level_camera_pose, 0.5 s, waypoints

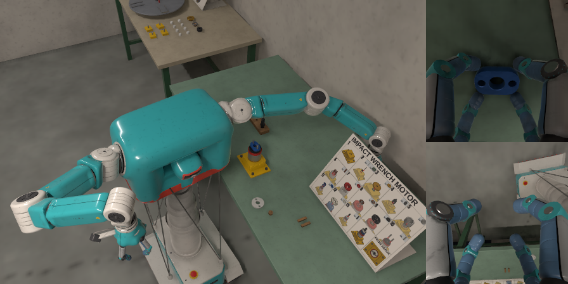R -241 995 520, 0 100 0, 43 0 90, 51, tips 0 -32 123, 33 0 123, 0 32 123, -33 0 123. L 645 1315 1039, 1 100 0, -72 1 -70, 52, tips 0 33 123, 33 0 124, 0 -33 123, -33 0 123. Base. Camera 1329, -1 73 68, 100 2 0
R440749380500600500543500590051t500500500i500500500m500500500r500500500 L661829510501600500428501430052t500500500i500500500m500500500r500500500 B500500500

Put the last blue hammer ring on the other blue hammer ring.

Ri499500500 L661829510501600500428501430042t500496500i495500500m500505500r505500500
